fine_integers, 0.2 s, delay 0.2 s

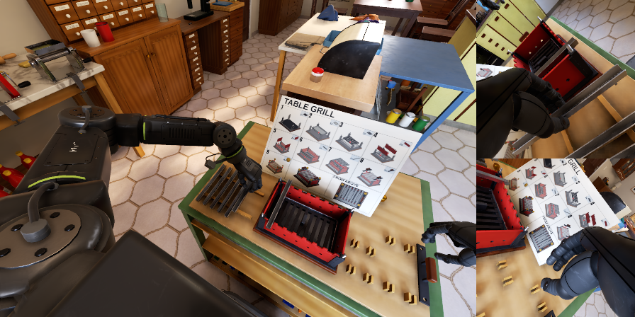R 434 -260 214, 9 6 -99, 81 58 11, 18, tips 13 24 104, 20 55 106, 6 55 106, -8 34 55, -18 33 49. L 434 177 111, 0 0 -100, 0 100 0, 10, tips 13 -28 104, 20 -50 105, 5 -51 105, -8 -34 49, -18 -34 44. Base. Head 29 49. Camera 121 38 641, 57 32 -75, 49 -87 0
43368,-26022,21380,14130,27447,1457,1781,1255,2436,10432,1952,5492,10557,577,5461,10551,-839,3391,5519,-1822,3348,4918,43423,17733,11069,-1,31376,22,985,1276,-2788,10445,1985,-5010,10532,545,-5055,10496,-823,-3386,4857,-1775,-3355,4399,0,0,0,5146,8500

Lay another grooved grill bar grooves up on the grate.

43365,-26033,21396,14131,27444,1461,1777,1256,2426,10433,1951,5497,10556,577,5402,10549,-844,3385,5439,-1845,3366,4848,43663,12111,16336,9,31428,7,0,1371,-3800,10125,1893,-4465,10347,515,-4599,10314,-859,-3520,4733,-1790,-3496,4274,6,1,-2,5146,8501
